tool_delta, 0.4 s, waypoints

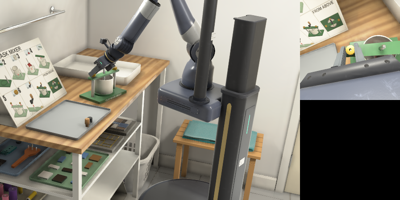R -226 631 1844, -63 72 29, 42 0 91, 24. Base. Camera 769, 2 38 93, 100 -7 0

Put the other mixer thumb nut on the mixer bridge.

R500500500500500500511 B500500500
